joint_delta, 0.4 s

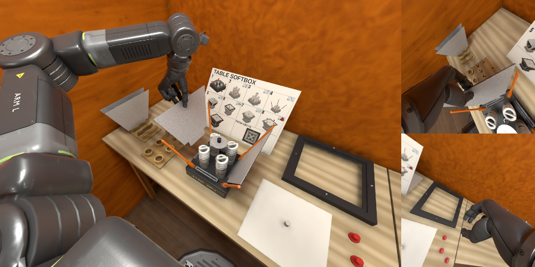R joints 104 61 -72 122 -106 101 -109, 426 -264 1141, 0 0 -100, 96 -27 0, 20, tips 15 29 124, 24 64 125, 6 64 125, -10 40 66, -21 40 59. L joints 122 57 -108 103 91 -106 125, 442 333 1081, -3 -30 -95, -9 -95 30, 0, tips 15 -38 124, 25 -50 126, 7 -52 125, -10 -42 56, -22 -42 51. Torso joints 301. Base. Head 30 43. Camera 80 41 1395, 60 37 -71, 50 -86 -2

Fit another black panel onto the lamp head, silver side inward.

R499501499501499499500500t500500500r500500500l500500499 L490500493510497516512501t502485494i497508497m499507496r500500500l500500500 B500500500
